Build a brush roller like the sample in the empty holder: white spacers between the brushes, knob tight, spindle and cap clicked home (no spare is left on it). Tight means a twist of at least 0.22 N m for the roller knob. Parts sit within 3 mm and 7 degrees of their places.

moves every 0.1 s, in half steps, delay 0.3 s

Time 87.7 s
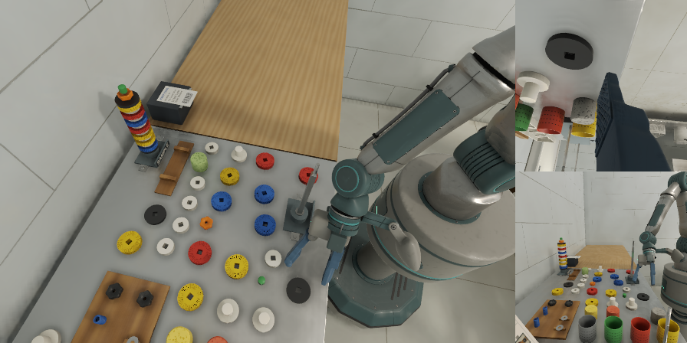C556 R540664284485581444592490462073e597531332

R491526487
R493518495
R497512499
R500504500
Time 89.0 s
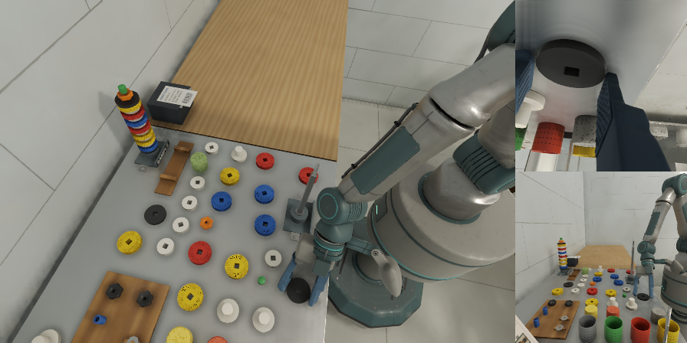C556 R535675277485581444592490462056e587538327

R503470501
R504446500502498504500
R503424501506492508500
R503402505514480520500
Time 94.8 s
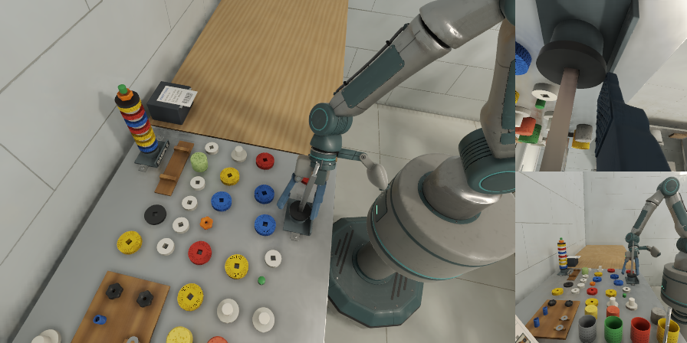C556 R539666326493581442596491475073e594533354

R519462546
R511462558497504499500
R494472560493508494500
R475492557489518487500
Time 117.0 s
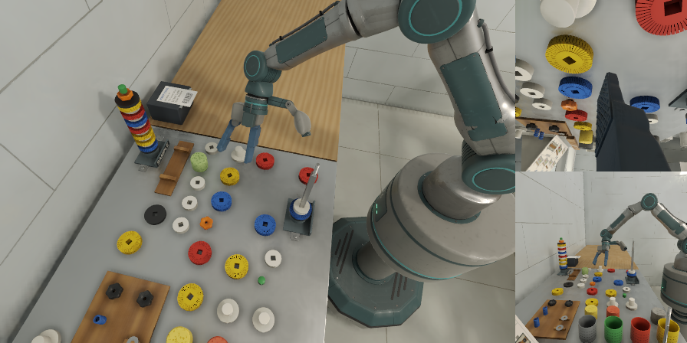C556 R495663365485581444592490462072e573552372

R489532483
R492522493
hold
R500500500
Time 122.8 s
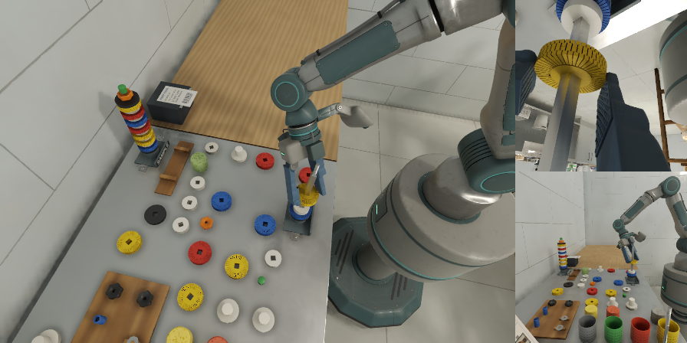C556 R541646332534581452588490546056e592533352

R502510501
hold
hold
hold
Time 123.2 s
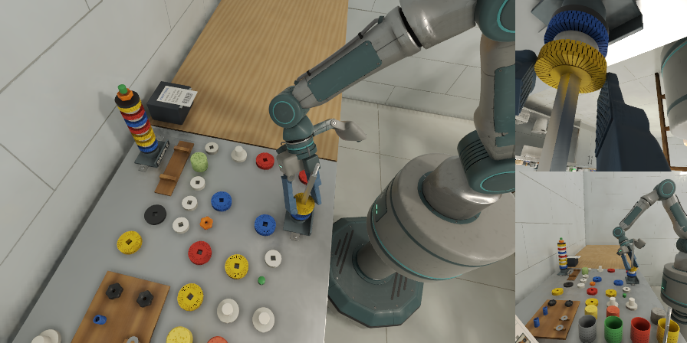C556 R541656332534581452589490546056e587537353

R502498501500500500516
hold
hold
hold
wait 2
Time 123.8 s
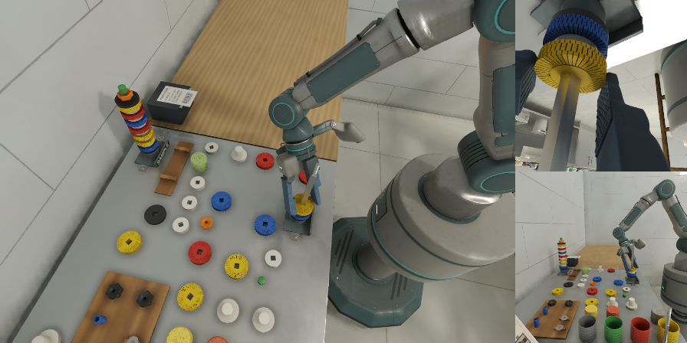C556 R541657332534581452588490546068e586537353

R502494505
R500486515
R494474532
R484464545
R467460545499506497500
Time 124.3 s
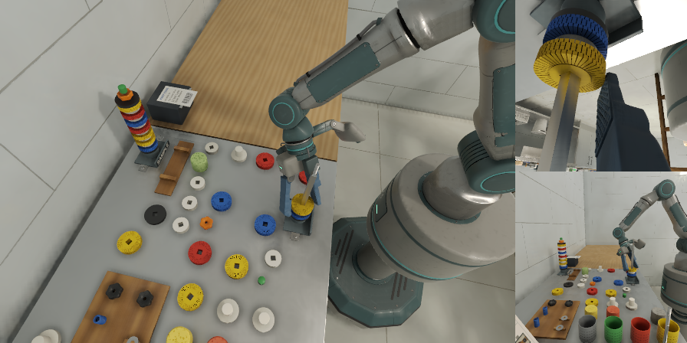C556 R541656332534581452588490546072e587537353

R448460533498518495500
R420468515498536489500
R392476502497554484500
R371488501501562486500
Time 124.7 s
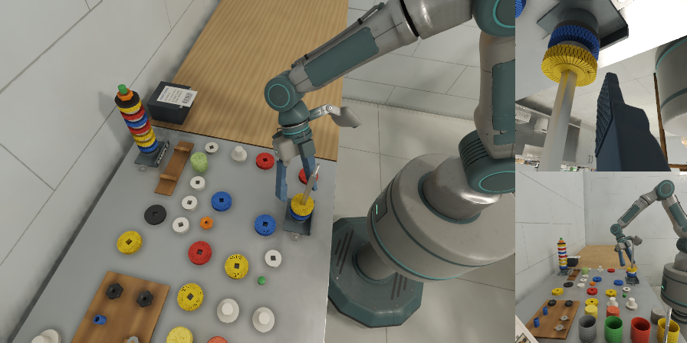C556 R535649341533580451590489543072e586537357

R361504509508564492500
R359520515514566503500
R360532515519568512500
R372532507516568516500
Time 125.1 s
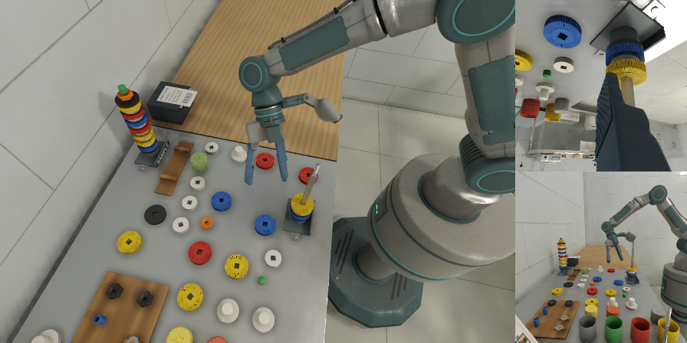C556 R515645342523578441597481512072e579543360

R388528493505566517500
R411528488496560514500
R435530486494550509500
R457530489494536505500
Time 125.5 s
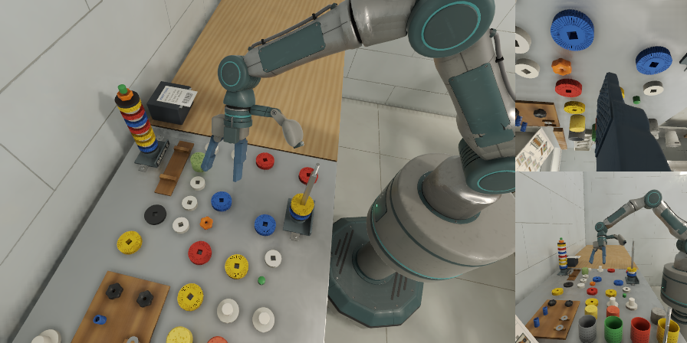C556 R483652344488585449590487458072e571550359

R477526492496520504500
R493518496
R498506499500502503500
hold
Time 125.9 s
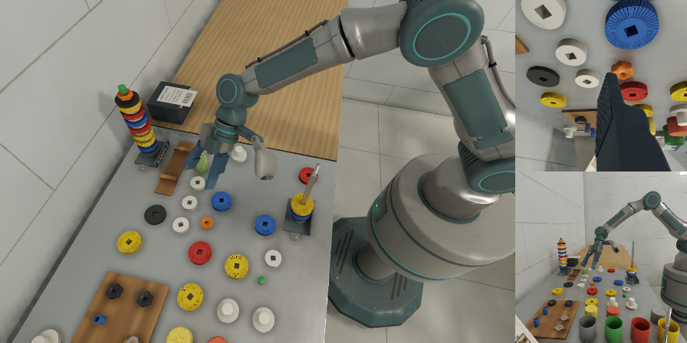C556 R471658342469582452574489433072e569552358

R503496500
hold
hold
R494504492500500500484
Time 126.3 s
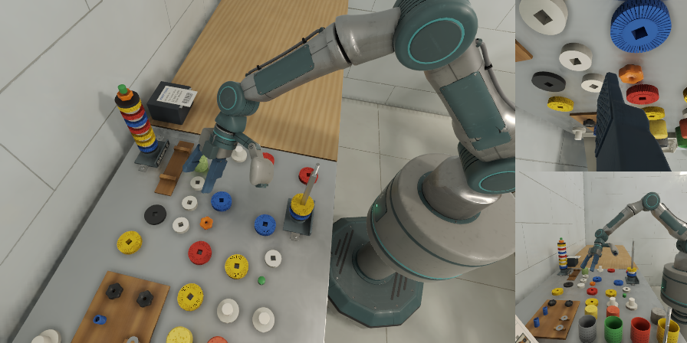C556 R469661341467582453571489431072e568553358

R483514483
R472530471
R464540465
R467542470
R475540480
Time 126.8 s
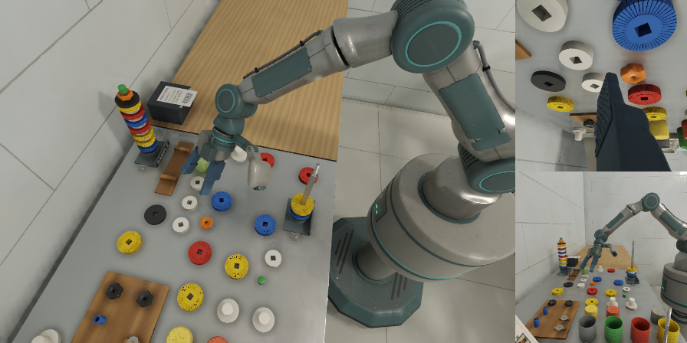C556 R466663339467582453571489431059e564556356

R484530492
R491520498
R497508500
hold
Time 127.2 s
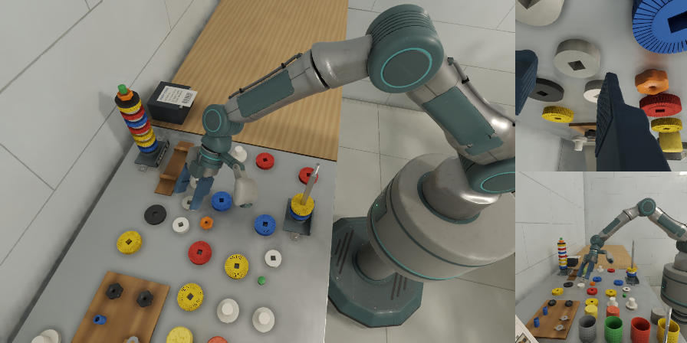C556 R460673333467582453571489431056e558564354

hold
hold
hold
hold
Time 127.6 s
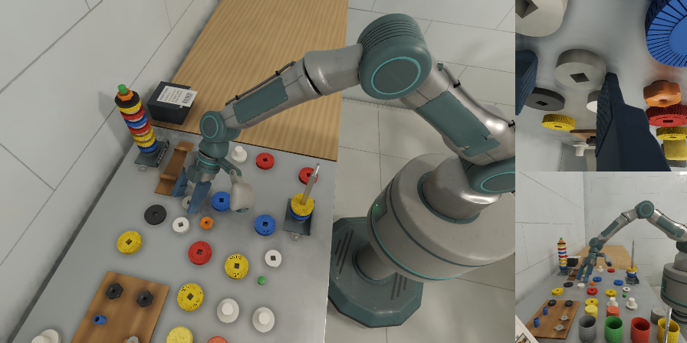C556 R459675333467582453571489431056e557565354

R503496503
hold
hold
hold
R503496500500500500470
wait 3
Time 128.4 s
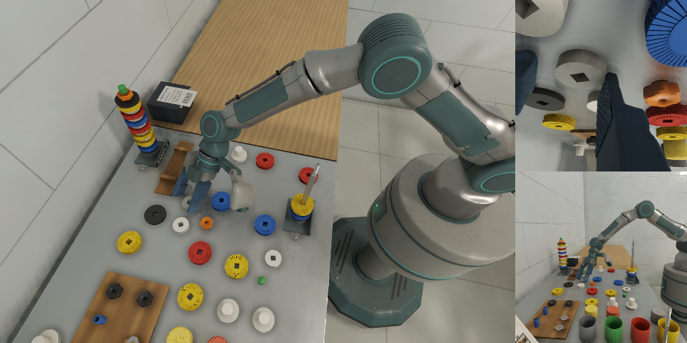C556 R459675333467582453571489431056e557565354

hold
hold
R503490503
R503476503
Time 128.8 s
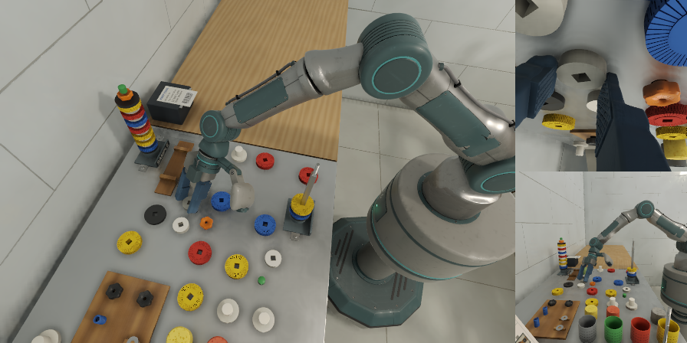C556 R459675333467582453571489431040e557565354

R510454498500494500500
R522432492503480500500
R543412490506460500500
R572400488510440498500
R594396493513428497500
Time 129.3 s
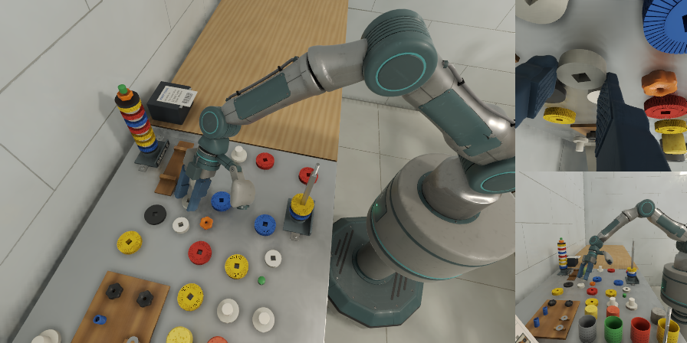C556 R460668333468582452574489433040e560561354

R608396501514426496500
R614400504512430492500
R617402506510436491500
R616404503506442491500
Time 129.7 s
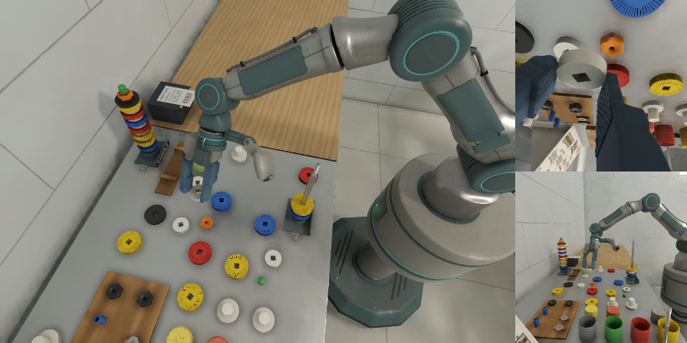C556 R475648331491586449595493470040e569551353

R618404497502448494500
R620406493496450494500
R621408494493450493500
R616414499491450494500
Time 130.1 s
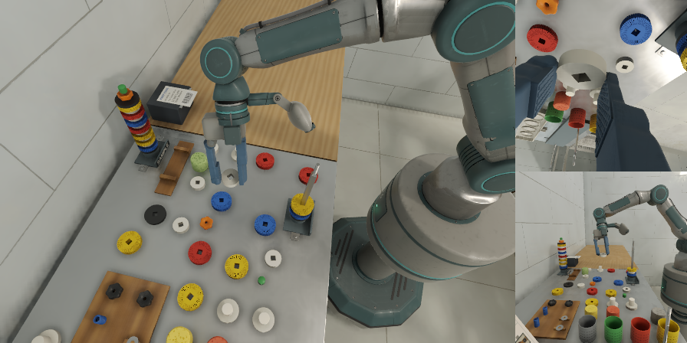C556 R499628332516588456599489513040e581540350

R607422504489452495500
R593434507489456494500
R578448508490464493500
R560468509492472493500
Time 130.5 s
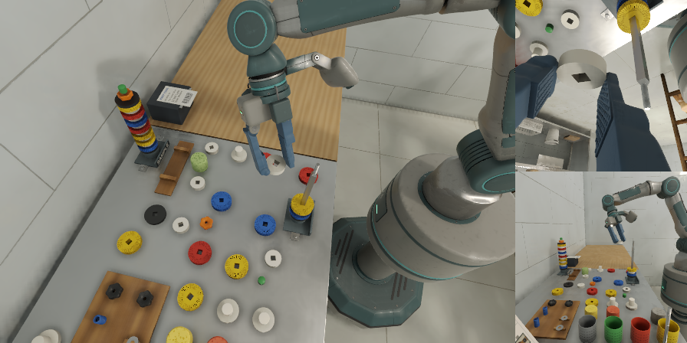C556 R523609331533586460587489547040e596531348

R541488507495480497500
R522498504497488498500
hold
R504498501
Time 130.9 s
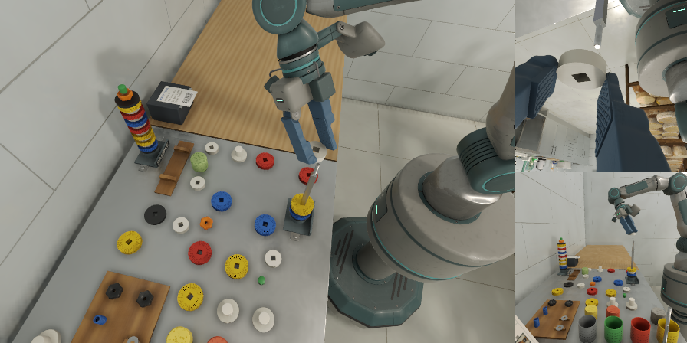C556 R537600333545582464573490567040e601529348

hold
hold
hold
R502512501
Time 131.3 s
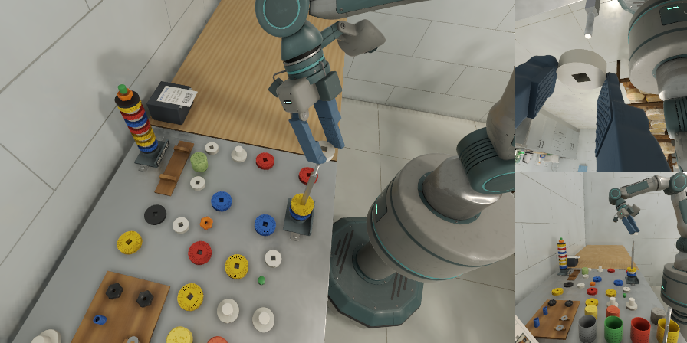C556 R539600333547581465571490570040e601528348

R502524501
R502536501
R502540501
R503542500
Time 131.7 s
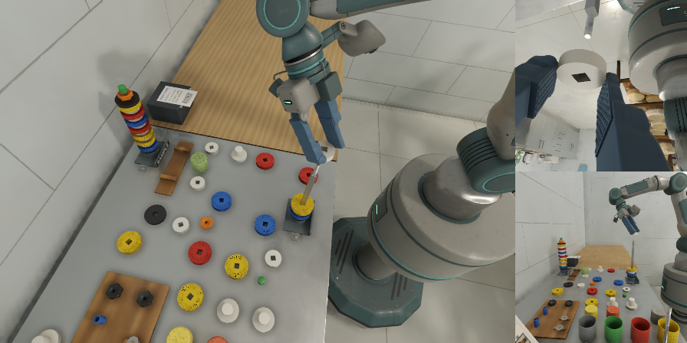C556 R539602333547581465571490570040e601529348

R503540500
R503536500
R503532503
R503524503
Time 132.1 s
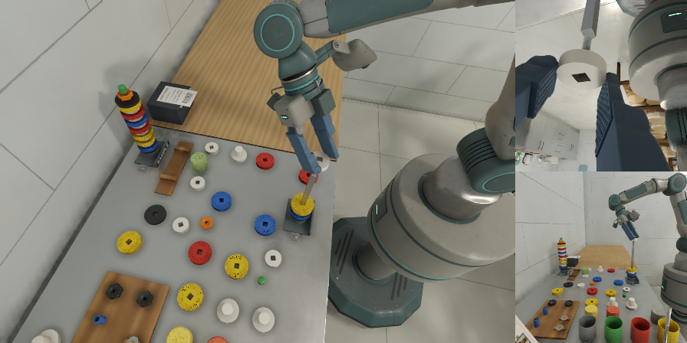C556 R539611333547581464571490570040e598530348

R504520501
R503518500
R503520500
R502530501
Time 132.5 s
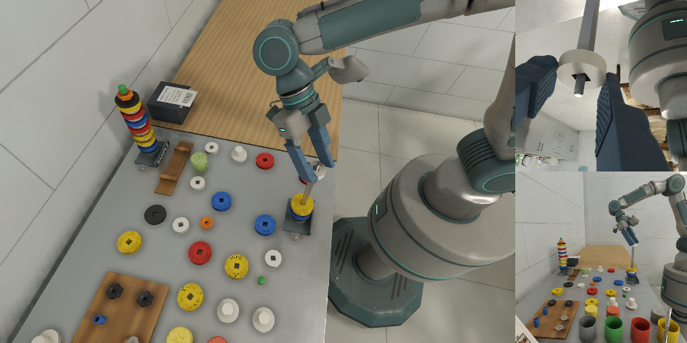C556 R539618333547581464571490570040e597531348

R502542501
R502560501
R503574500
R503584500
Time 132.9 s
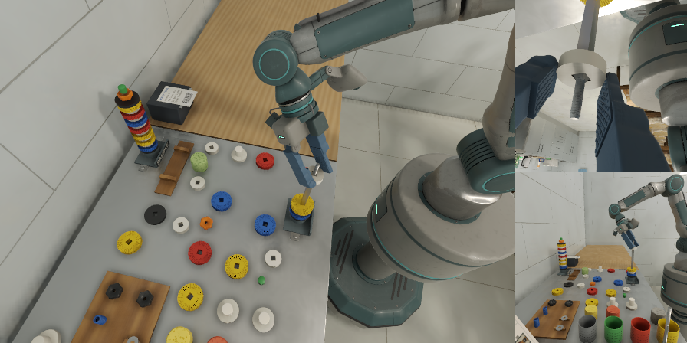C556 R539623333547581465571490570040e595531348

R502582501
R502570501
R503554503
R503536503
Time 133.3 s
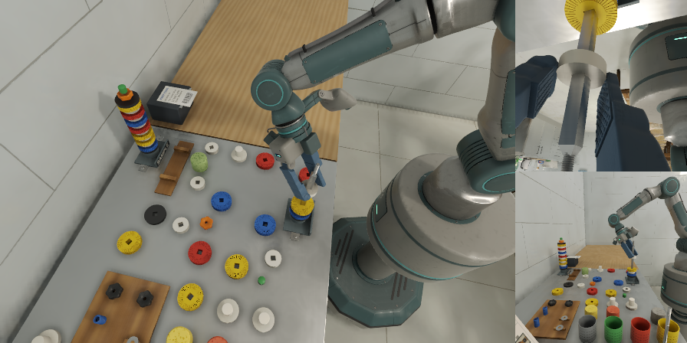C556 R539641333547581464571490570040e586536349

R503524500
R503510500
hold
hold
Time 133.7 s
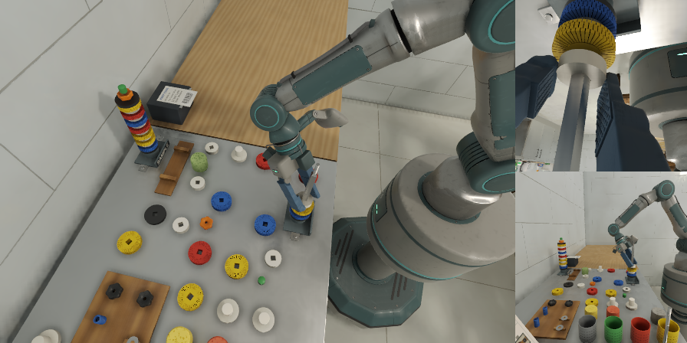C556 R539652333547581464571490570040e582539349

R502498501
hold
hold
hold
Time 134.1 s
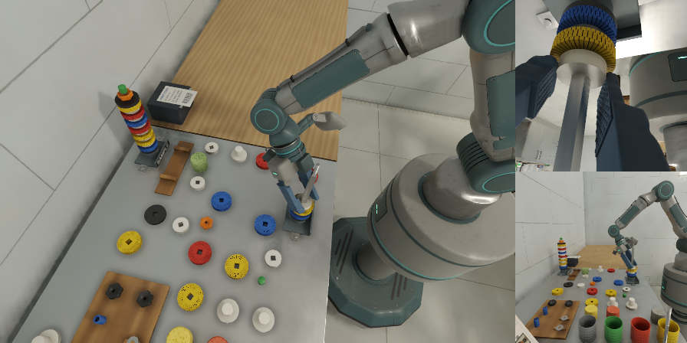C556 R539653333547581465571490570040e582539349

R502498501
hold
hold
R502498501500500500532
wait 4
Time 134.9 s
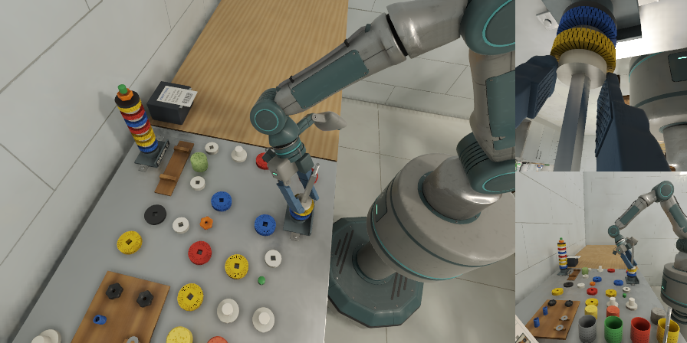C556 R539653333547581465571490570040e582540349

hold
R501494506
R497488513
R487476526
R473464537
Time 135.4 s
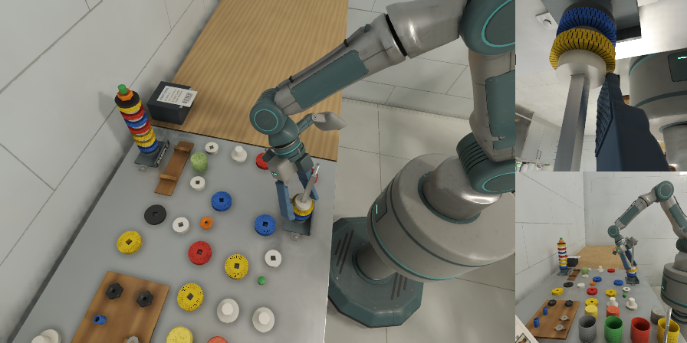C556 R539653333547581465571490570072e582540350

R460462537500502497500
R456468523499504494500
R450486499500508487500
R443508469501512478500
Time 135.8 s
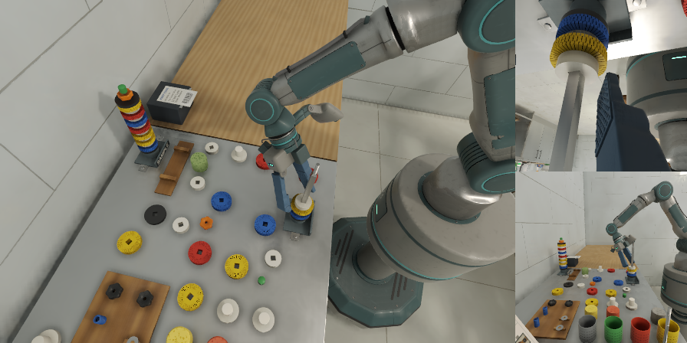C556 R534648339547581464571490570072e580541352

R430528447499510480500
R420540432
R409540428497494505500
R401532430495484522500
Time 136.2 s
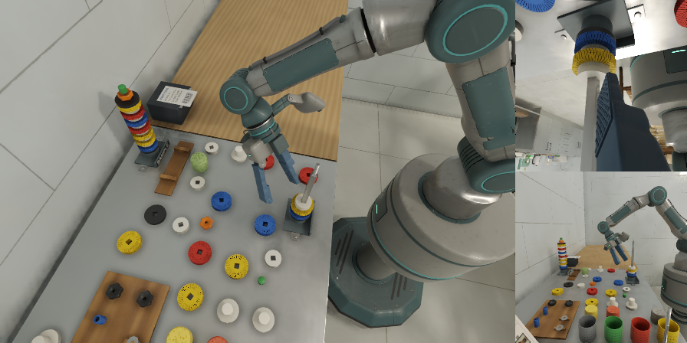C556 R524646338552576462573483566072e572548353

R406520434496484528500
R424508441498492521500
R447508448
R465516455499502504500
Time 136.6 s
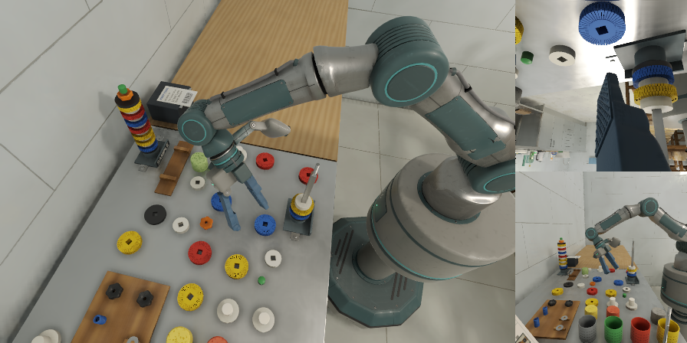C556 R502654322551578464570487570072e556567344

R480520465500504503500
R496518478
R503514490500502500500
hold
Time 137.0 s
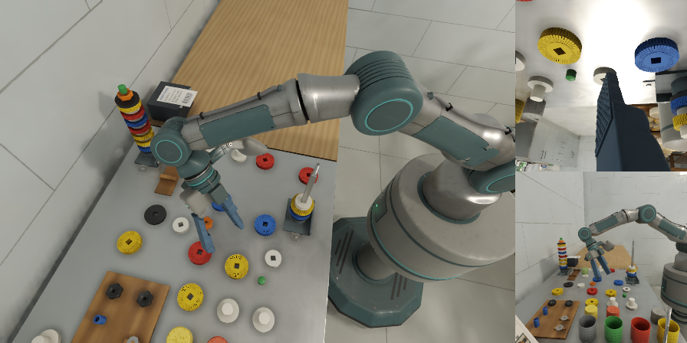C556 R491658312547581465569491572072e551575339

hold
hold
hold
hold
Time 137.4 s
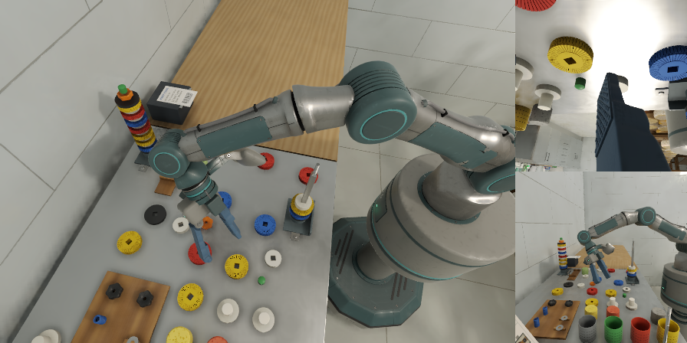C556 R491661310547581465570490571072e550576338

hold
hold
R504496501
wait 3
R508500496
R513506490
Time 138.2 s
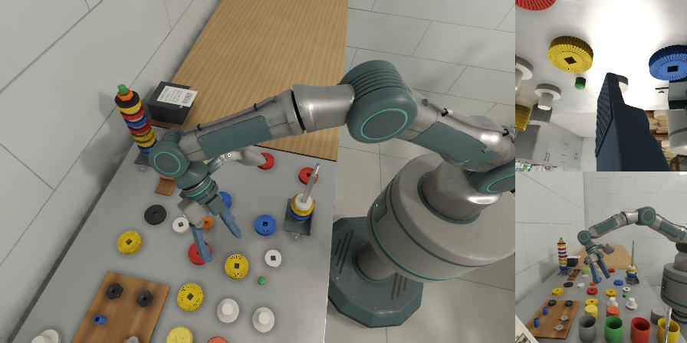C556 R491660310547581465570491571072e551576338

R521514481
R526524475
R533532470
R531536469
R523534475
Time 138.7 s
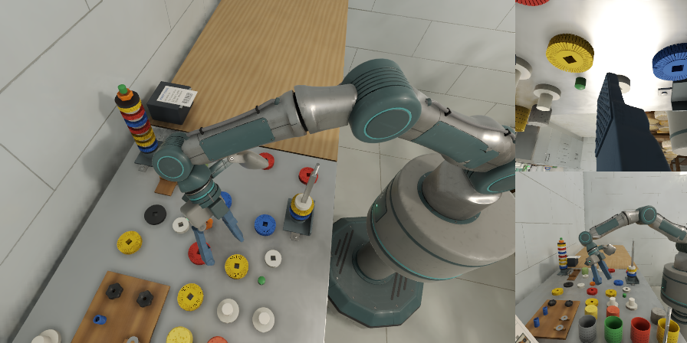C556 R494663307547581465570490571072e552574336

R515532482
R509524489
R504516493
R503506497
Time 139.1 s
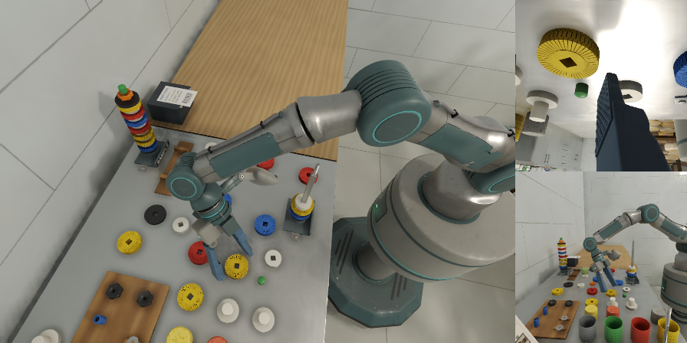C556 R499671301547581465570490571072e552574333

hold
hold
hold
R502498501500500500470
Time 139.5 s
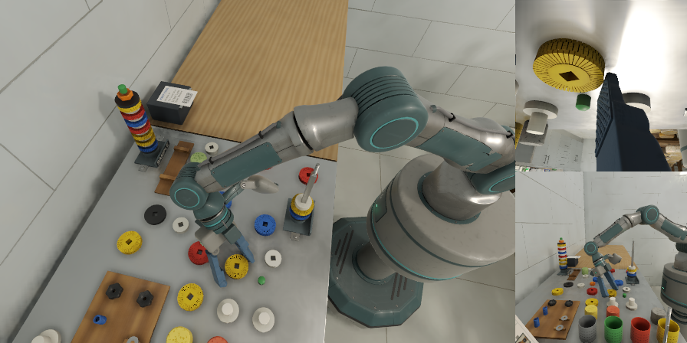C556 R499674299547581465570490571072e552575333

hold
hold
hold
hold
hold
